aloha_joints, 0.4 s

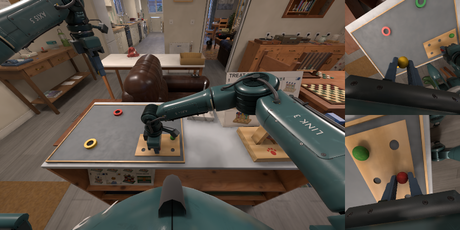R joints 92 -1 -113 84 -85 68 -5, 407 70 871, 0 -1 -100, -100 1 0, 26. L joints 108 34 -86 56 -85 108 -16, 576 291 1163, 2 -2 -100, -64 -77 0, 23. Torso joints 413. Base. Camera 113 0 1347, 74 0 -67, 0 -100 0
[1.878, 0.601, -1.506, 0.981, -1.479, 1.882, -0.284, 0.21, 1.612, -0.024, -1.971, 1.475, -1.488, 1.182, -0.089, 0.24, 0.413, 0.000, 0.000, 0.000]

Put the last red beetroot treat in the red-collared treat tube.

[1.873, 0.607, -1.504, 1.003, -1.477, 1.877, -0.268, 0.00, 1.626, -0.015, -1.961, 1.488, -1.479, 1.192, -0.089, 0.00, 0.413, 0.000, 0.000, 0.000]
